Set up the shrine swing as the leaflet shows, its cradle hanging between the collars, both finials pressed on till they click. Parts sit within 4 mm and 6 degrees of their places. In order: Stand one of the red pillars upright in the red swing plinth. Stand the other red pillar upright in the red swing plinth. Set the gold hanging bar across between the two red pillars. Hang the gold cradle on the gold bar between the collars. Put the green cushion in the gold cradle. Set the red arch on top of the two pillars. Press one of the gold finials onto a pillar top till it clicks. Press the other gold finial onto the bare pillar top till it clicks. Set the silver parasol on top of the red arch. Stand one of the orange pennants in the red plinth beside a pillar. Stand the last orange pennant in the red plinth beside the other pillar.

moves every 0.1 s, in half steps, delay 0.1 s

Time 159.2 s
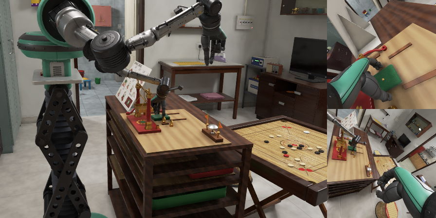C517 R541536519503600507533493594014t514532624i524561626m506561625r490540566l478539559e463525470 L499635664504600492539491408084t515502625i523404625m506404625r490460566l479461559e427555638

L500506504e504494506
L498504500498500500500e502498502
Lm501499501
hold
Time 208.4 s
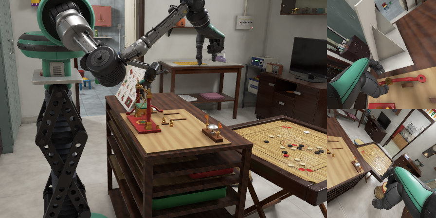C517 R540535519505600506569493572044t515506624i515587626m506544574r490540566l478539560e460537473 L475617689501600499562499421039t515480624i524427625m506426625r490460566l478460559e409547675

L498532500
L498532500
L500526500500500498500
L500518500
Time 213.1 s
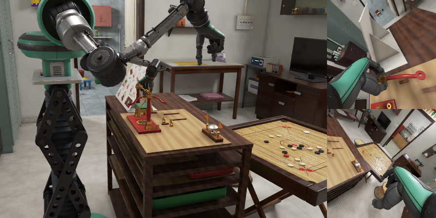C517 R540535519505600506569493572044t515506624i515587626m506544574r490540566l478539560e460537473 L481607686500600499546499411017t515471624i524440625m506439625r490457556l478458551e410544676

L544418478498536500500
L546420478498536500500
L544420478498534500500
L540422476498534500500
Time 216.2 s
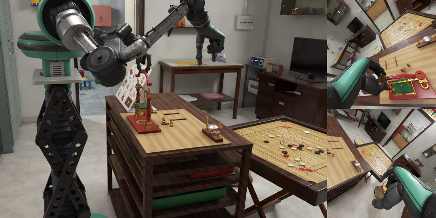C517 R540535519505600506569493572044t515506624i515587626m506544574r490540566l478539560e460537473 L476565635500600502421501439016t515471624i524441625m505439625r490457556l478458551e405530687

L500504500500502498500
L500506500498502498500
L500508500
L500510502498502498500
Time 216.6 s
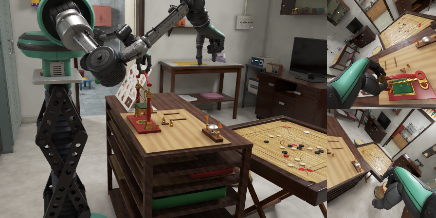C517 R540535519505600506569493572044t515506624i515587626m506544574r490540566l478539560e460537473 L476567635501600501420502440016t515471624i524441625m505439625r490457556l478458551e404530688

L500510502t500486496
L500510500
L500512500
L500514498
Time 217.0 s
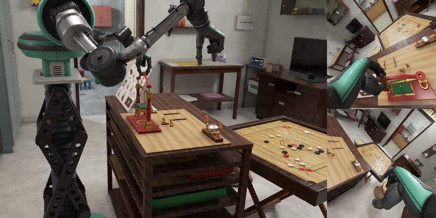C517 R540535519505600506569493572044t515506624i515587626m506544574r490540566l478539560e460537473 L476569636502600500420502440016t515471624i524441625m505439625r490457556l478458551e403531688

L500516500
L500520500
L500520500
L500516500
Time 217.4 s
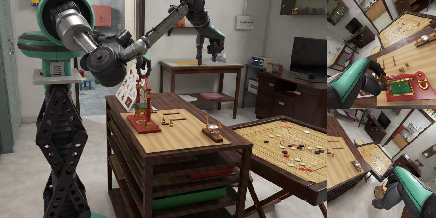C517 R540535519505600506569493572044t515506624i515587626m506544574r490540566l478539560e460537473 L476573636502600500420502440016t515471624i524441625m505439625r490457556l478458551e402532687

L500510500
L500506500
hold
hold
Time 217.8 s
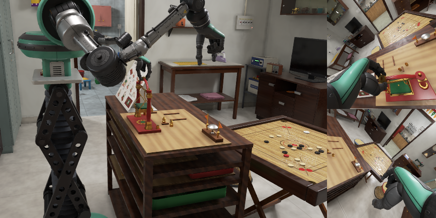C517 R540535519505600506569493572044t515506624i515587626m506544574r490540566l478539560e460537473 L476575636502600500420502440016t515471624i524441625m505439625r490457556l478458551e402533687

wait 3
L498500500t500493498i499503499m500504498
Lt501500500i500501500m500501500
Lt500501500i500499500m500499500
Lt500501500i500498500m500498500
Lt500501500i500497500m500497500
Lt500502500i500497500m500497500
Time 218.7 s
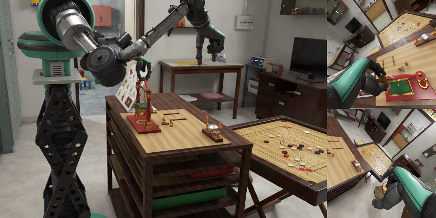C517 R540535519505600506569493572044t515506624i515587626m506544574r490540566l478539560e460537473 L476575636502600500420502440020t515473624i524439626m505438625r490457556l478458551e402533687

Lt500508500i500489500m500491500r500501504l500501503
Lt500506500
Lt500503500m501494500r500502507l501502506
Ll501501504
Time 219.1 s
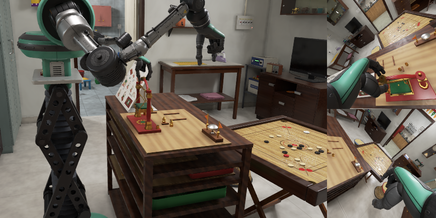C517 R540535519505600506569493572044t515506624i515587626m506544574r490540566l478539560e460537473 L476575636502600500420502440035t515479624i524429626m505429625r490458559l478459553e402533687

Lm501499500r500500503l500500503
Lr500500502l500500502
L500498500r500500502l501501502
L500492500l501501502
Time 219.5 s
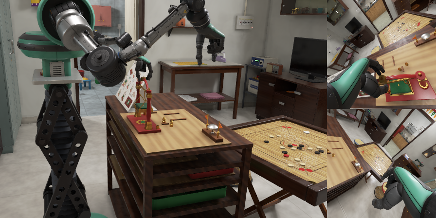C517 R540535519505600506569493572044t515506624i515587626m506544574r490540566l478539560e460537473 L476575636502600500420502440036t515479624i524427626m507428625r490459564l478461558e402533687

L500484500
L500474500r500501501l500500501e508486504
L500466500
L500464500
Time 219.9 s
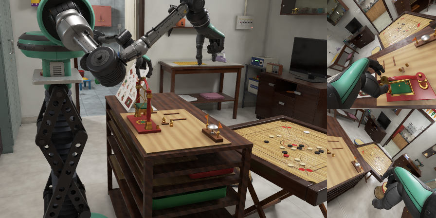C517 R540535519505600506569493572044t515506624i515587626m506544574r490540566l478539560e460537473 L476570636502600500420502440036t515479624i524427626m507428625r490460566l479461559e403531688

L500468500
L500476500
L500484500
hold
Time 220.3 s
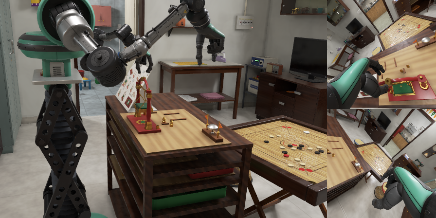C517 R540535519505600506569493572044t515506624i515587626m506544574r490540566l478539560e460537473 L476565636502600500420502440036t515479624i524427626m507428625r490460566l479461560e404529688

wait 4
Ri500501500m500500501
Rt500496501i502506500m499501510
Rt500491501i505509501m498513534
Rt500488500i507515499m499543547
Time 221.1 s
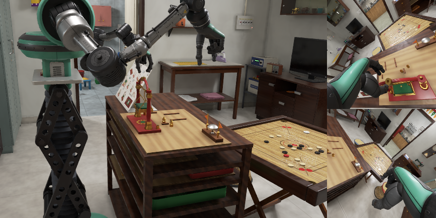C517 R540535519505600506569493572052t515502625i517593626m505544587r490540566l478539560e460537473 L476565636502600500420502440036t515479624i524427626m507428625r490460566l479461560e404529688

Rt500487498i506510499m501557539
Rt500490498i504507498m502550517
Ri502504499m502522502
Rm500510499
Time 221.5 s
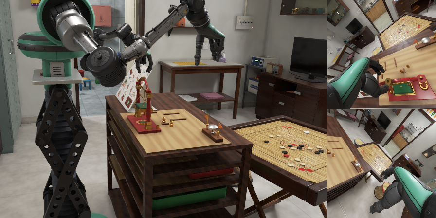C517 R540535519505600506569493572096t515488623i523604625m506602625r490540566l478539560e460537473 L476565636502600500420502440036t515479624i524427626m507428625r490460566l479461560e404529688

Rm500504500
hold
hold
L498492510
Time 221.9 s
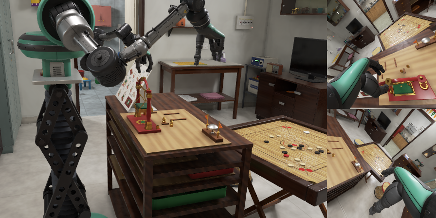C517 R540535519505600506569493572096t515488623i524606624m506606625r490540566l478539560e460537473 L476565636502600500420502440036t515479624i524427626m507428625r490460566l479461560e404529688

L498484520500502500500
L496472538500504498500
L494460556500506498500
L490450572500508500500
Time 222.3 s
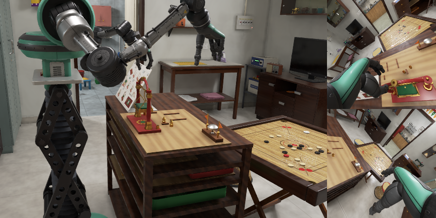C517 R540535519505600506569493572096t515488623i524606624m506606625r490540566l478539560e460537473 L476559643503600500418503443036t515479624i524427626m507428625r490460566l479461560e397525692

L490444582502510500500
L490440586502510498500e424446526
L490440584500508498500
L490440584500508498500
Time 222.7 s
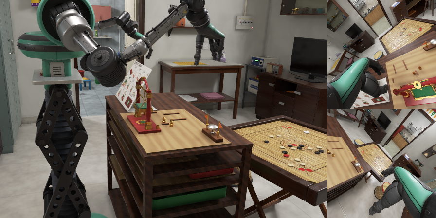C517 R540535519505600506569493572096t515488623i524606624m506606625r490540566l478539560e460537473 L473546661504600501414504448036t515479624i524427626m507428625r490460566l479461560e382515698

L492440584502508498500
L492440584502508498500
L490440584500510498500
L490440584500510498500
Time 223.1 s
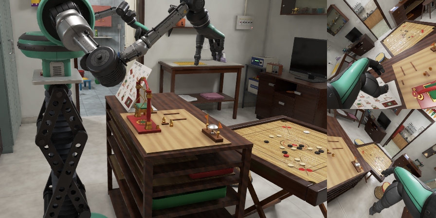C517 R540535519505600506569493572096t515488623i524606624m506606625r490540566l478539560e460537473 L472533679506600502411506455036t515479624i524427626m507428625r490460566l479461560e370507698

L490440586502508498500
L490440584502508498500
L492442582502508498500
L492448574502508500500
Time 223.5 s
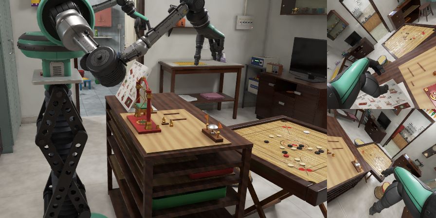C517 R540535519505600506569493572096t515488623i524606624m506606625r490540566l478539560e460537473 L470520697507600502409508460036t515479624i524427626m507428625r490460566l479461560e365504698

L492456562500508500500
L496468544
L498480528502502498500
L498490514
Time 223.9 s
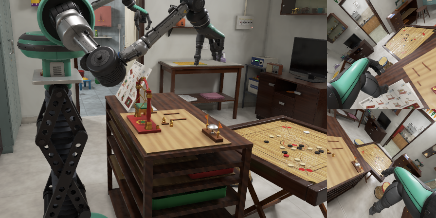C517 R540535519505600506569493572096t515488623i524606624m506606625r490540566l478539560e460537473 L469513708508600502407508464036t515479624i524427626m507428625r490460566l479461560e366504698

hold
L500500500500500500500
hold
R500500500
R500506500e500508502 L500506500e500506500
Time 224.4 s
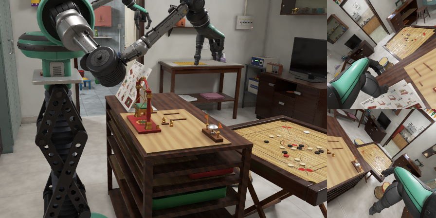C517 R540535519505600506569493572096t515488623i524606624m506606625r490540566l478539560e460537473 L469513708508600503407509464036t515479624i524427626m507428625r490460566l479461560e366504698

R500518500e500518500 L500518498e502520500
R500532500e500530498 L500532500e504536500
R500542500e498538496 L500542500e504548500
R500550500e496544496 L500550500e500550500
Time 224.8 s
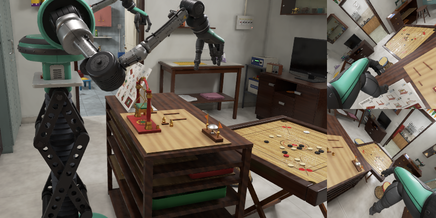C517 R540542519505600506569493572096t515488623i524606624m506606625r490540566l478539560e459542473 L469520708508600503407508464036t515479624i524427626m507428625r490460566l479461560e366510698

R500548500e496544496 L500550500e500548500
R500544500e500542498 L500544500e502546500
R500538500e502538498 L500538500e504544502
R500540500e502538498 L500538500e504542502
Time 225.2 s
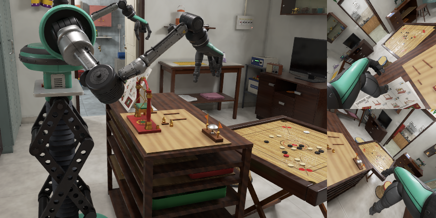C517 R540552519505600506569493572096t515488623i524606624m506606625r490540566l478539560e459552472 L469530708508600503407509464036t515479624i524427626m507428625r490460566l479461560e366520698

R500538500e502538498 L500538500e504542502
R500538500e502538498 L500538500e504542502
R500538500e502538498 L500538500e504542502
R500538500e502540498 L500540500e502540502
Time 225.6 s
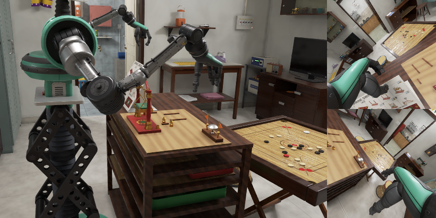C517 R540561519505600505569493572096t515488623i524606624m506606625r490540566l478539560e459560472 L469539708508600503407508464036t515479624i524427626m507428625r490460566l479461560e366529698

R500540500e502542498 L500540500e502542502
R498540500e504542498 L498540500e504544502
R498540500e504542498 L498540500e502544502
R500538500e504542498 L500538500e504542502
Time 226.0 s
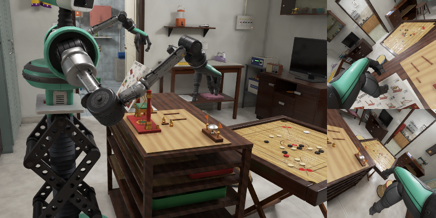C517 R540570519505600505569493572096t515488623i524606624m506606625r490540566l478539560e459570471 L469548708508600503407509464036t515479624i524427626m507428625r490460566l479461560e366539699

R500530500e506538498 L500532500e506544502
R498520500e506526498 L498518500e508536502
R498506500 Le504518502
hold
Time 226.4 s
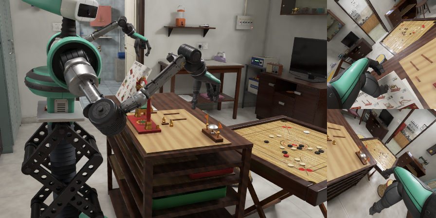C517 R540574519505600506569493572096t515488623i524606624m506606625r490540566l478539560e460576471 L469552708508600503407509464036t515479624i524427626m507428625r490460566l479461560e367546699

hold
hold
L500504500
Rt500507502i500497501m500497500
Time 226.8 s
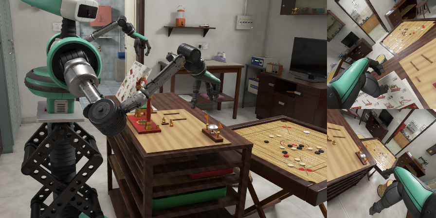C517 R540574519505600506569492572096t515488623i524606624m506606625r490540566l478539560e460576471 L468552708508600503407509464036t515479624i524427626m507428625r490460566l479461560e367546699

R498506510500496500500t500513501i500492501m500492500
R494512524498492500500t500515501i500489501m500488500
R490520544498488500500t500511500i500488500m500488500
R486528564500484500500t500510500i500489500m500488500
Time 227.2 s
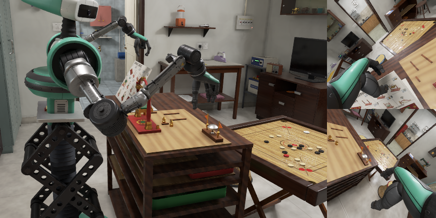C517 R539576524505600505565493575077t515503624i523594626m506595625r490540566l478539560e461576472 L468552708508600503407509464036t515479624i524427626m507428625r490460566l479461560e367546699

R482534580500478500500t500512500i500489500m500488500
R480538590498474500500t500512500i500489500m500488500
R478542594498472500500t500511500i500489500m500488500
R478542596498472500500t500510500i500488500m500488500
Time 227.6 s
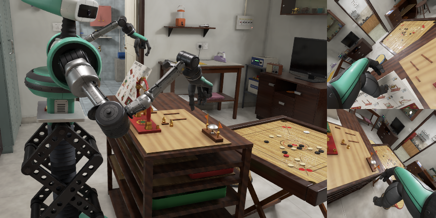C517 R535584543504600504551494586049t515516625i523580626m506580626r490540566l478539560e465580477 L468552708508600503407509464036t515479624i524427626m507428625r490460566l479461560e367546699

R478542596500474500500t500499500i500499500m500499500
R478540596500474500500t500504499i500497499m500497499r500500499l501500499
R478540594500474502500t500502500i500496500m500496500r500499500l501500500
R478540594498472500500i500495500m500495500r500500501
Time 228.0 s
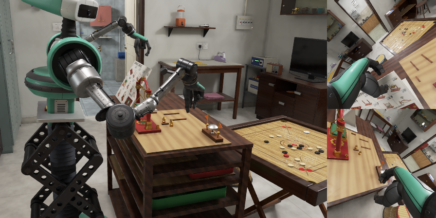C517 R530593563502600504532496594038t515520624i523574625m506574625r490540566l479539559e470584487 L468552708508600503407509464036t515479624i524427626m507428625r490460566l479461560e367546699

R478540596498472500500t500499500i500499500m500499500r500500501
R478540596500474500500t500505499i500498499m500498499r500500499
R478540594500474500500t500502500i500499500m500499500r500500499
R478540594500474500500t500503500i500498500m500498500
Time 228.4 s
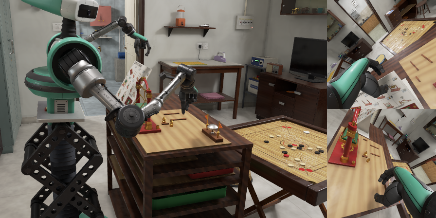C517 R525602584501600503512497599032t515524624i523571625m506571625r490540566l479539560e475588501 L469552708508600503407509464036t515479624i524427626m507428625r490460566l479461560e367546699

R478540594498474500500t500506499i500497500m500497500r500501498l500500498
R478540594498474500500t499500500i500499500m500500501r500500501l500499500
R478540594500472500500m500501500r500500501
R478540596500472500500i500501500l500500501
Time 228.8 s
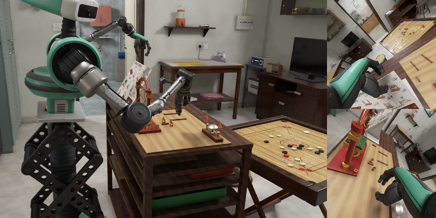C517 R520610605500600501492499600029t515525624i523569625m506570626r490540566l479539559e478589517 L469552708508600503407509464036t515479624i524427626m507428625r490460566l479461560e367546699

R478540596500474500500
R480538592500474498500t500499500
R480534584500476498500
R482530572500480500500
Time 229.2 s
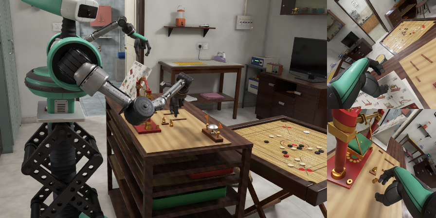C517 R516619625500600501473499596032t515524624i524570625m506571625r490540566l479539560e479587535 L469552708508600503407509464036t515479624i524427626m507428625r490460566l479461560e367546699

R488522550500486500500
R492512530500492500500
R496506514
hold
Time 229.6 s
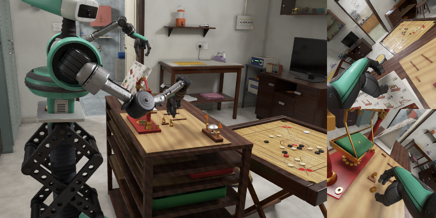C517 R514622633500600500466500594032t515523624i524570625m506571625r490540566l479539560e479585543 L469552708508600503407509464036t515479624i524427626m507428625r490460566l479461560e367546699

hold
hold
hold
R500504500
R500512500
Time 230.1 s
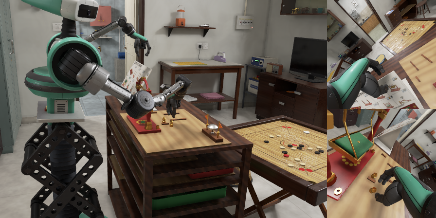C517 R514623633500600500466500594032t515523624i524570625m506571625r490540566l479539560e479585543 L469552708508600503407509464036t515479624i524427626m507428625r490460566l479461560e367546699

R500522500
R500528500
R500534500
R500534502
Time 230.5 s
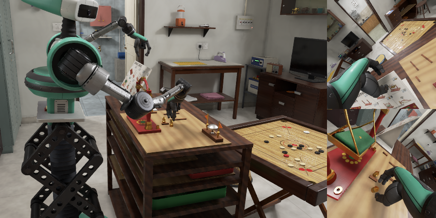C517 R514628633500600500466500594032t515523624i524570625m506571625r490540566l479539560e478586543 L469552708508600503407509464036t515479624i524427626m507428625r490460566l479461560e367546699

R500528500
R500520500
R500512500
R500506500
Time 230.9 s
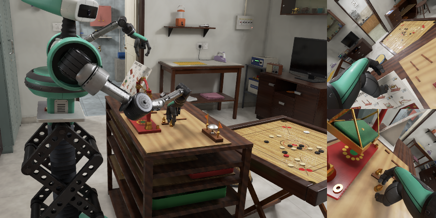C517 R514633633500600500466500594032t515523624i524570625m506571625r490540566l479539560e477587544 L469552708508600503407509464036t515479624i524427626m507428625r490460566l479461560e367546699

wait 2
Rt500502500i500498500m500498500
Rt500505500i500496500m500496500
Rm500496500
Rt500504500i500496500m500496500
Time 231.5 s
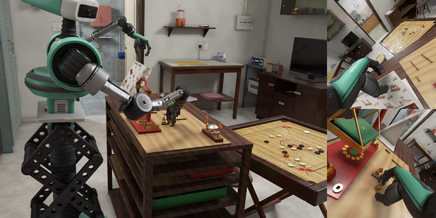C517 R514634633500600500466500594026t515526624i524567625m506568625r490540566l479539560e477587544 L469552708508600503407509464036t515479624i524427626m507428625r490460566l479461560e367546699

Rt500504500i500496500m500496500
Ri500496500m500496500
Rt500503500i500496500m500496500
Rt500503500i500496500m500496500
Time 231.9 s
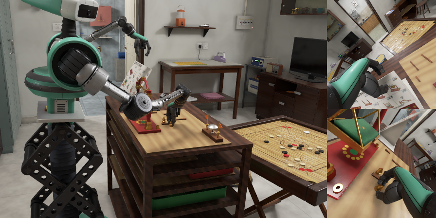C517 R514634633500600500466500594017t515531624i524563625m506563625r490540566l479539560e477587544 L469552708508600503407509464036t515479624i524427626m507428625r490460566l479461560e367546699

Rt500504500i500496500m500496500
Rt500504500i500496500m500495500
Rt500499500i500501500m500495500
Rt500503499i500499499m500499499
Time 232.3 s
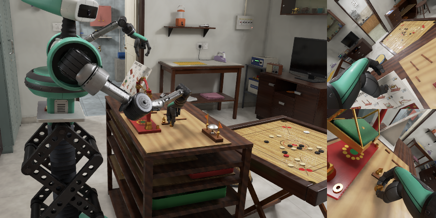C517 R514633633500600500466500594012t515532625i524559626m506559626r490540566l479539560e477587544 L469552708508600503407509464036t515479624i524427626m507428625r490460566l479461560e367546699

Rt501510497i499496499m500498498r500500498l500500498
Rt501515495i499494498m500497497r500500497l501500497
Rt501511497i499495499m500496498
Rt501511497i499494498m500495498r500500497l501501497
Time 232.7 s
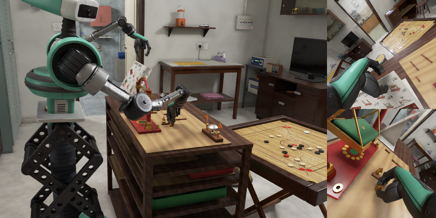C517 R514634633500600500466500594010t515535624i524559625m506559625r490540564l479539558e477587544 L469552708508600503407508464036t515479624i524427626m507428625r490460566l479461560e367546699

Rt501510497r500500497
Rl500500498
Rr500500497l500500498
hold
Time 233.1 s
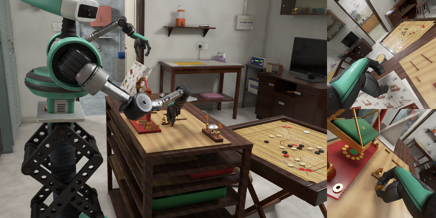C517 R514634633500600500466500594010t515535624i524559625m507559625r490540561l479540555e477587544 L469552708508600503407509464036t515479624i524427626m507428625r490460566l479461560e367546699

R500496500r500501497l500501498
R500490500
R500482500
R500478498r499501498l500501498
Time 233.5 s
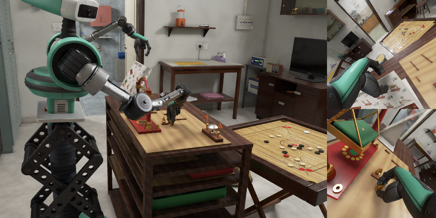C517 R514632633500600500466500594010t515535624i524559625m507559625r490541558l479541553e477587544 L469552708508600503407508464036t515479624i524427626m507428625r490460566l479461560e367546699

R500474498
R500474500
R500480500t502510497r500502499
R500488500
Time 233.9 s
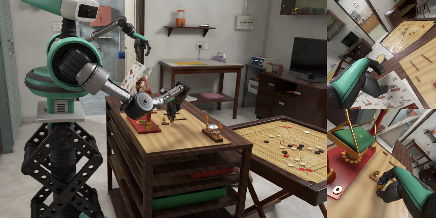C517 R514627633500600500466500594010t515535624i524559625m507559625r490542556l478542551e478586543 L469552708508600503407509464036t515479624i524427626m507428625r490460566l479461560e367546699

hold
hold
R498498500
hold
hold
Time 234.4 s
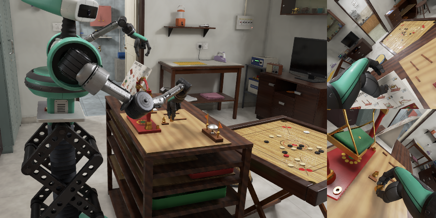C517 R514626633500600500466500594010t515534624i524559625m507559625r490543556l478542551e478586543 L469552708508600503407508464036t515479624i524427626m507428625r490460566l479461560e367546699

hold
R506490498500504500500
R512476498502508502500
R520454496502514506500
R528438494500522508500
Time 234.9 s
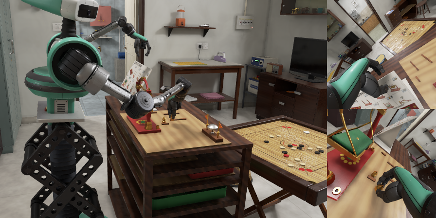C517 R515623633499600501470499595010t515534624i524559625m507559625r490543556l478542551e479584543 L469552708508600503407508464036t515479624i524427626m507428625r490460566l479461560e367546699

R532424492500528510500
R530416490502530510500
R518414484502532506500
R504418476500534502500
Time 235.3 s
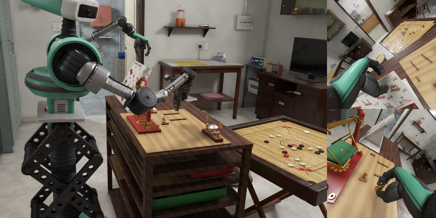C517 R522606631492600503490496599010t515534624i524559625m507559625r490543556l478542551e482580541 L469552708508600503407508464036t515479624i524427626m507428625r490460566l479461560e367546699

R484424470498536498500t501512497i499493498m499494498e512496454
R466430464496536496500t501513496i498492497m499493497e508500448
R454434462496536496500t501515495i498491497
R446440464498536496500m500493497
